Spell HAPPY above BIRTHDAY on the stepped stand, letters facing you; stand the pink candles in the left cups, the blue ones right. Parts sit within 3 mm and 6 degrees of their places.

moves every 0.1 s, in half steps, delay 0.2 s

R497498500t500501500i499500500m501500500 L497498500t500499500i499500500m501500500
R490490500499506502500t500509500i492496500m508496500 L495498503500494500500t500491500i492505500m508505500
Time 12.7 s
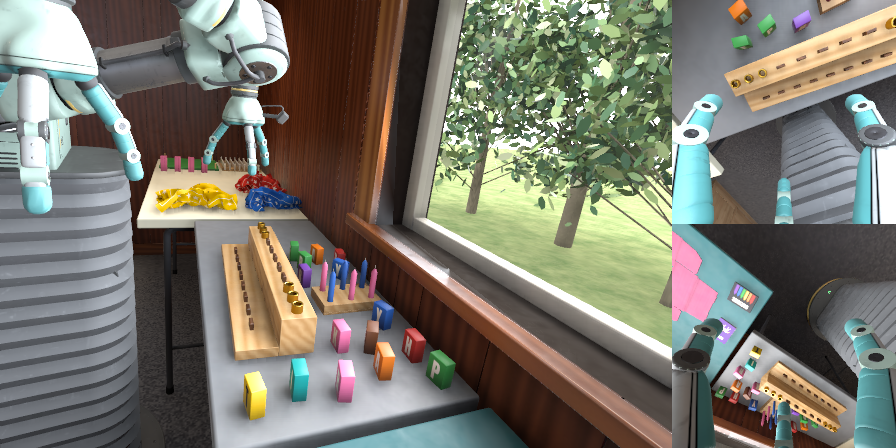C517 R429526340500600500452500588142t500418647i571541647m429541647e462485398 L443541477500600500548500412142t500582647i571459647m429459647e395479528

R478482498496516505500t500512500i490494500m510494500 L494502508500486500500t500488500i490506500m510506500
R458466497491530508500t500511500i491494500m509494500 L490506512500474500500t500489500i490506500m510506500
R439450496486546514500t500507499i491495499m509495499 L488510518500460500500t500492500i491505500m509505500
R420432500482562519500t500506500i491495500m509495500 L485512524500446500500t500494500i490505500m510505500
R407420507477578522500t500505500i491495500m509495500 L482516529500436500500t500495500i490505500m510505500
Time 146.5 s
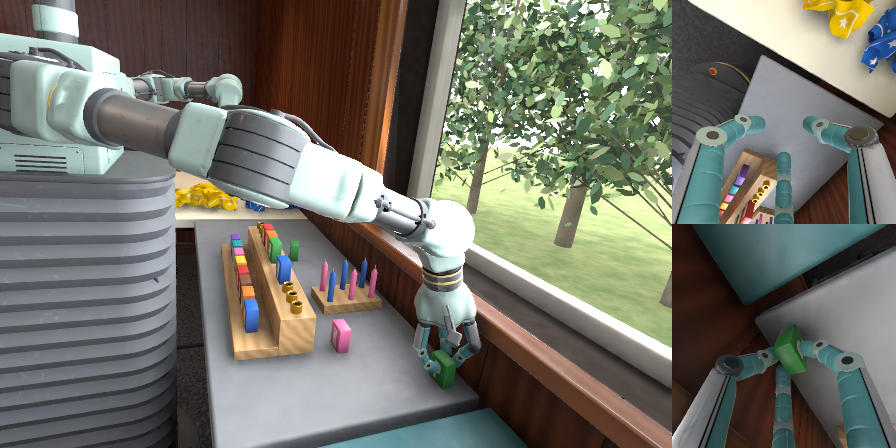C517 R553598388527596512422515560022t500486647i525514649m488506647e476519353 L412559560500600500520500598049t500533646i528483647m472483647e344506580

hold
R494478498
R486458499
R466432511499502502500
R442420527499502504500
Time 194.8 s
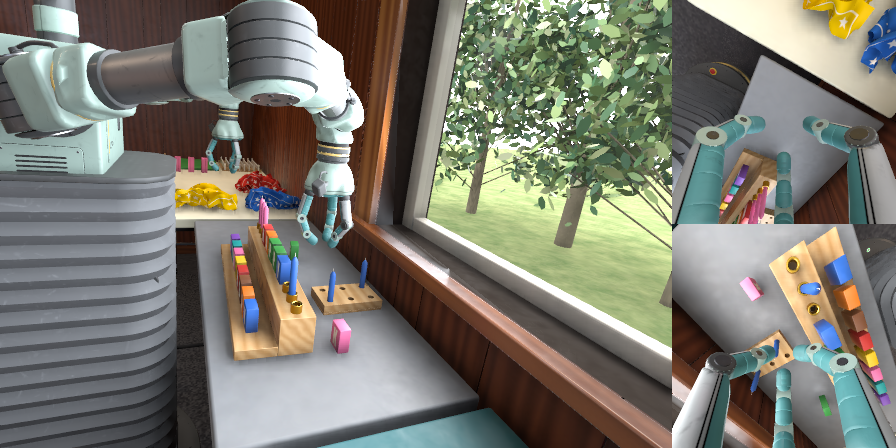C517 R498568429499600500425500567025t500480646i518510647m482510646e478494363 L412559560500600500520500598049t500533646i528483647m472483647e344506580

R520560532
R510538513
hold
hold
R498500499
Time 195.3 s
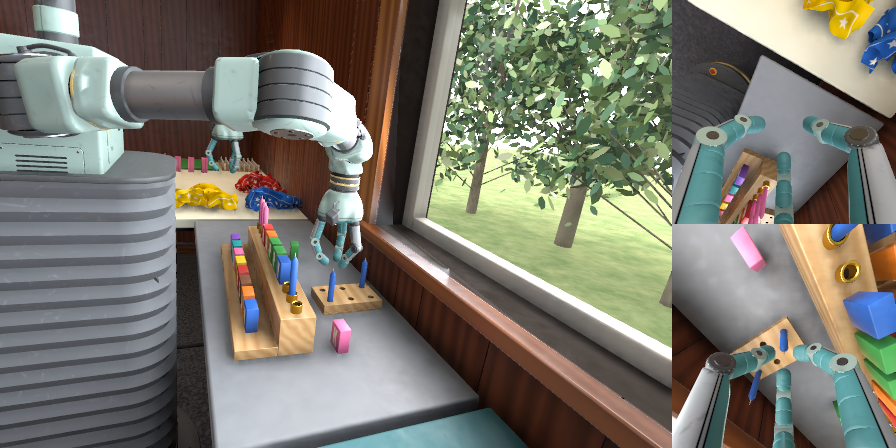C517 R503580437500600500425499566025t500480646i518510647m482510646e481502372 L412559560500600500520500598049t500533646i528483647m472483647e344506580

hold
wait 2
R497512497
R497526497498500499500
R497538497
R498540499
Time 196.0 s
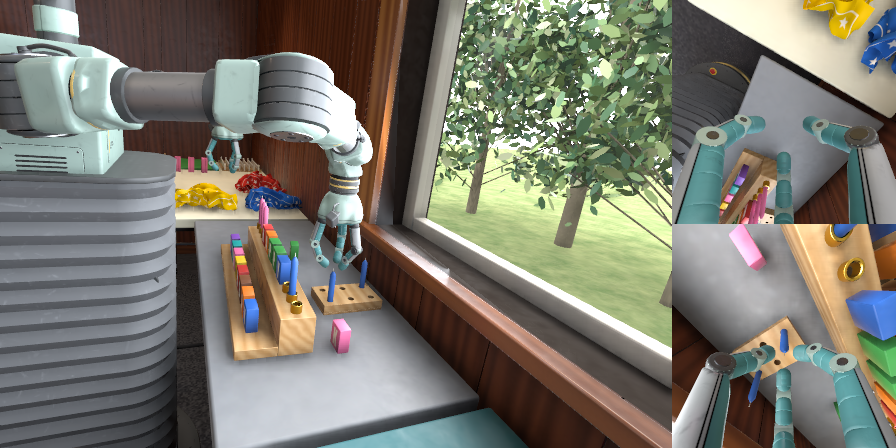C517 R503581437500600500425500567025t500480646i518510647m482510646e481503372 L412559560500600500520500598049t500533646i528483647m472483647e344506580

R498536499
R498528499
hold
hold
R500500497
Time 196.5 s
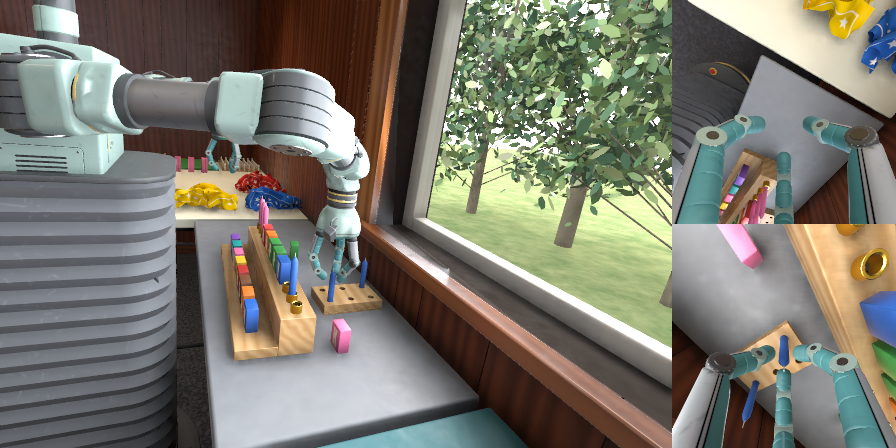C517 R503589437500600500425500567025t500480646i518510647m482510646e482507374 L412559560500600500520500598049t500533646i528483647m472483647e344506580

hold
hold
Rt500504500i496498500m504498500
hold
Rt500504500i496497500m504498500
Rt500504500i496497500m504498500
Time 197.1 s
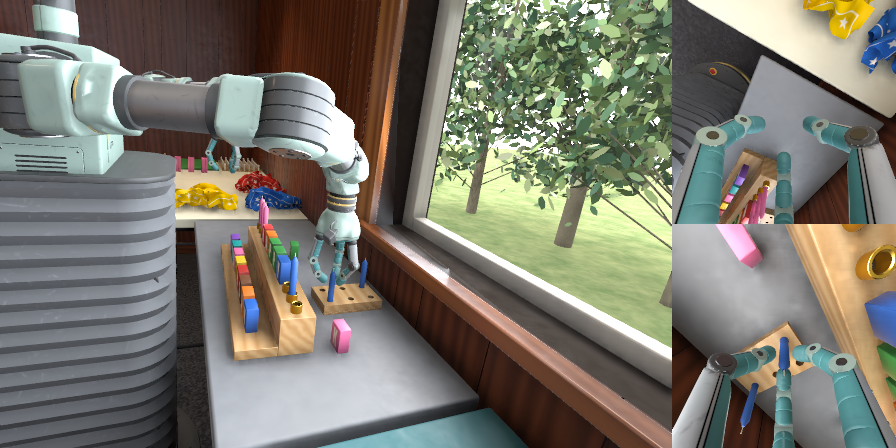C517 R503589437500600500425500566021t500482646i516510647m484509647e482508374 L412559560500600500520500598049t500533646i528483647m472483647e344506580

Rt500504500i496497500m504498500
Rt500504500i495498500m504497500
Rt500504500i495497500m505497500
Rt500502499i496498498m504498498
Rt500505497i492496495m508496495
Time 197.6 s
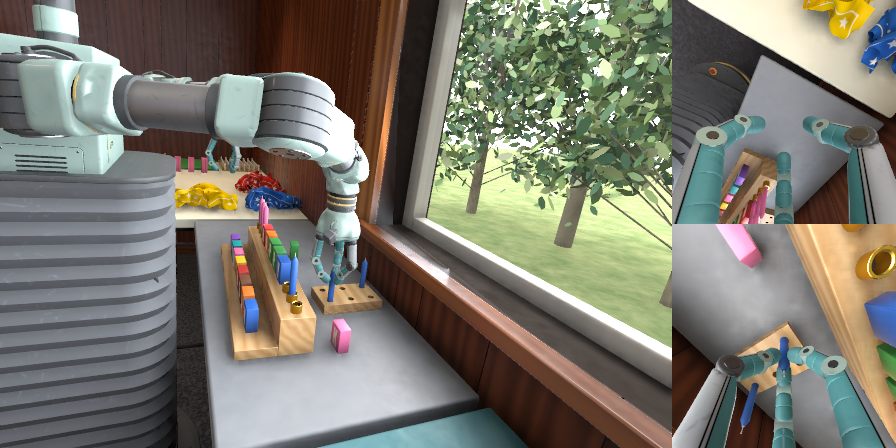C517 R503589437500600500425500567010t500487647i511506648m488507648e482507374 L412559560500600500520500598049t500533646i528483647m472483647e344506580

Rt500508495i489494492m511494492
Rm511494493
Rm510494494
hold
hold
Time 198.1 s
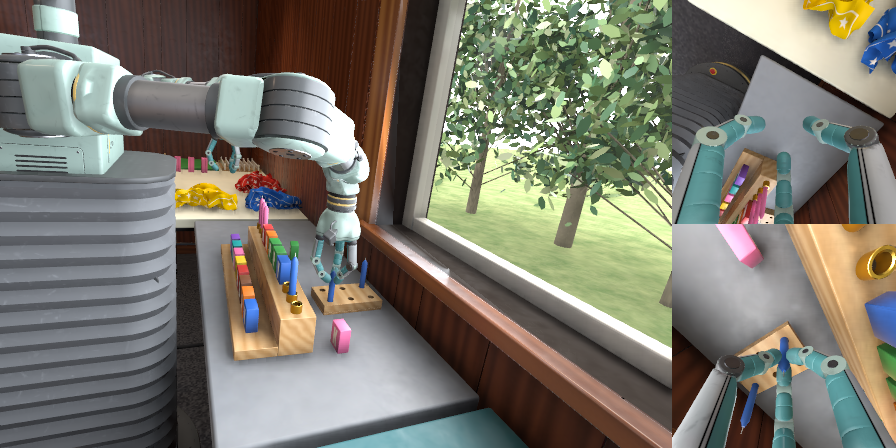C517 R503589437500600500425500567008t500488646i511505646m490506646e482508374 L412559560500600500520500598049t500533646i528483647m472483647e344506580

R497480497
R497460497
R497440497500498500500
R494428495500496500500e495454496
R481414485500492500500e490440481
R467404471500486500500
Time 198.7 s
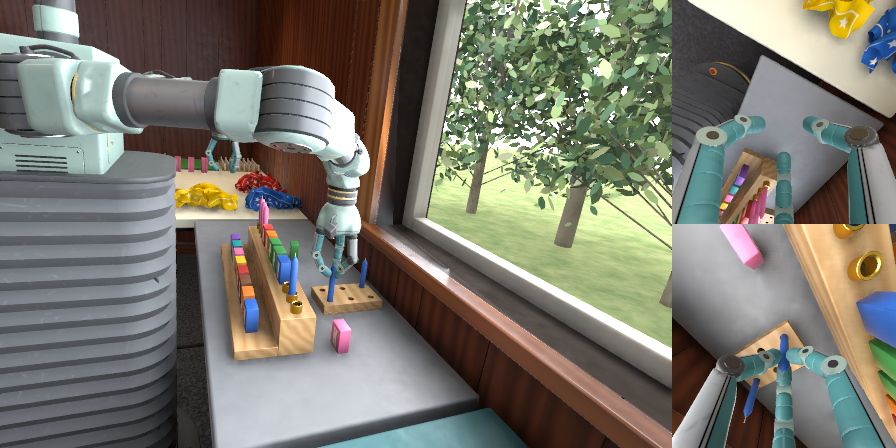C517 R503585437500600500425501566008t500488646i511505646m490506646e481505373 L412559560500600500520500598049t500533646i528483647m472483647e344506580

R448404453502482501500
R431414436502480501500
R417432422502480501500
R412452418500480500500
R420480427499482502500
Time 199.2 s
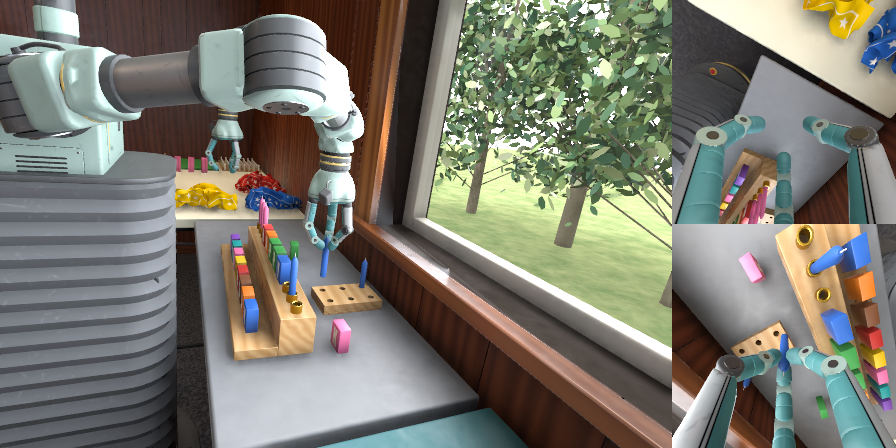C517 R496568431500600500419500559008t500488646i511505646m490506646e478493364 L412559560500600500520500598049t500533646i528483647m472483647e344506580

R436502443499486502500
R458516463
R480516481
hold
R495504496
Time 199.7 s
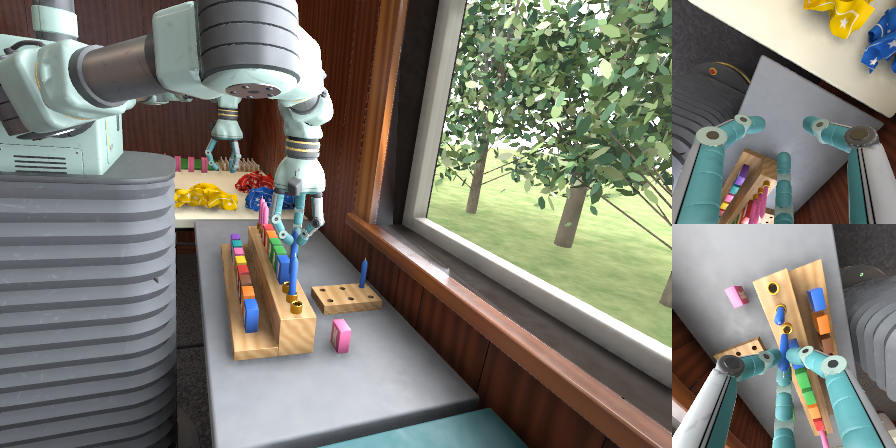C517 R482564418500600500413500550008t500488646i511505646m490506646e472491349 L412559560500600500520500598049t500533646i528483647m472483647e344506580

hold
hold
hold
hold
R500508497
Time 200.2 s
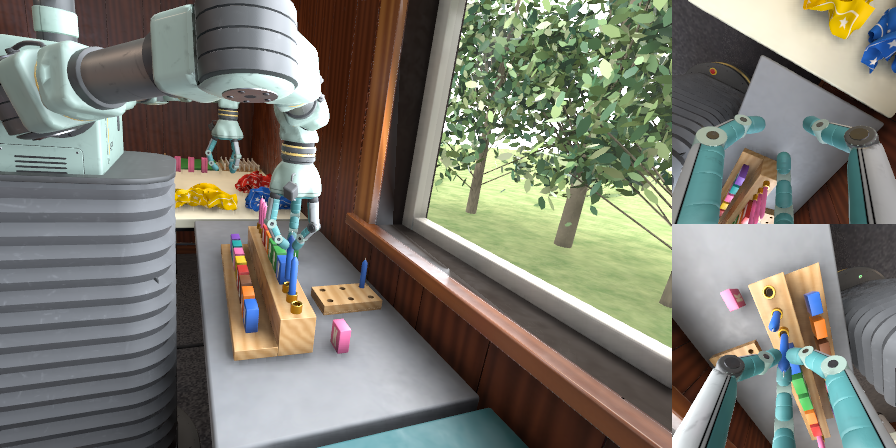C517 R481565417500600500413500550008t500488646i511505646m490506646e472492349 L412559560500600500520500598049t500533646i528483647m472483647e344506580

R500516497
R500526497
R498528499
R498528499
R498524499
R498516499i489495495m509493495
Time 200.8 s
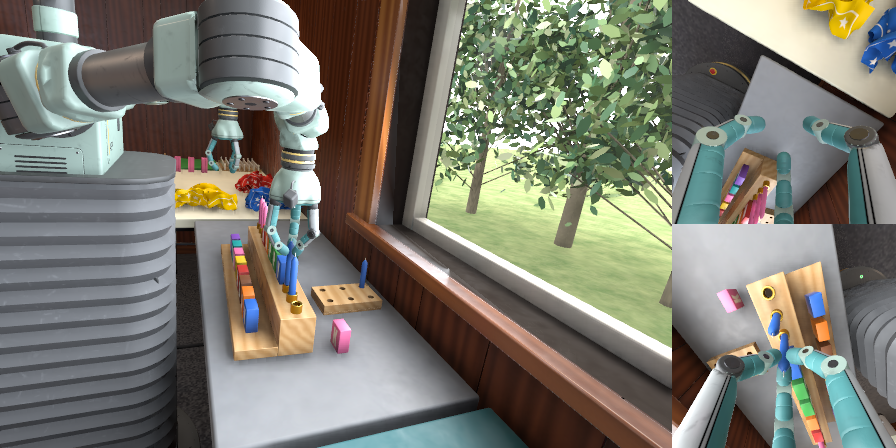C517 R481569417500600500413500550008t500488646i511505646m490506646e473494349 L412559560500600500520500598049t500533646i528483647m472483647e344506580

hold
hold
hold
Rt500505498i492496496m507495496
Rt500502499i497499499m503498499
Rt500499500i501500500m499500500
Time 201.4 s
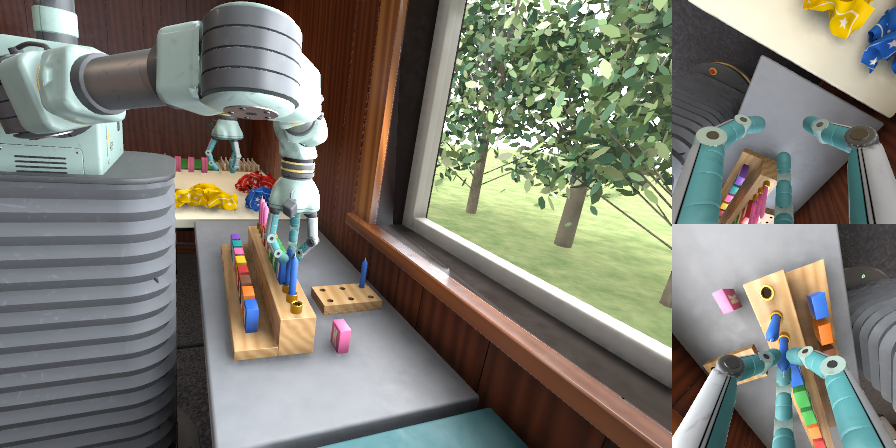C517 R481572417500600500413500550011t500487646i512506647m488507647e473496349 L412559560500600500520500598049t500533646i528483647m472483647e344506580

Rt500498500i502501500m498501500
Rt500497500i503502500m497502500
Rt500496500i503502500m496502500
Rt500495500i505503500m495503500
Ri504503500
Rt500497500
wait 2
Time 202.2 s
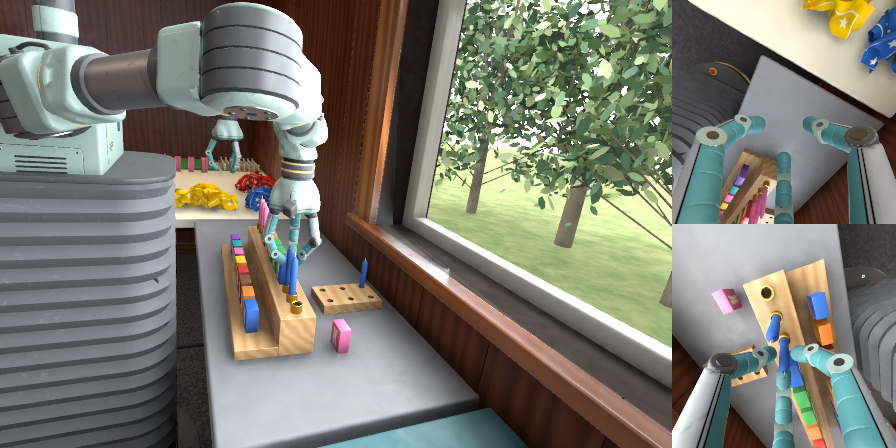C517 R481572417500600500413500550022t500481646i516509647m483509646e473496349 L412559560500600500520500598049t500533646i528483647m472483647e344506580

hold
hold
hold
R498470499
R502440501
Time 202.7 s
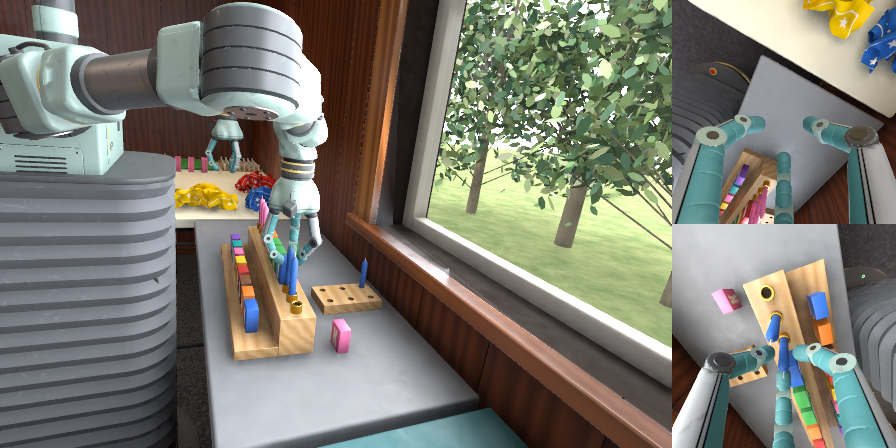C517 R481572417500600500413500550025t500480646i518510647m482510647e473496349 L412559560500600500520500598049t500533646i528483647m472483647e344506580

R519414518501502498500
R540410540503506497500e504444542
R566436567503510497500e520460573
R586472588503512497500
R595508598503514497500
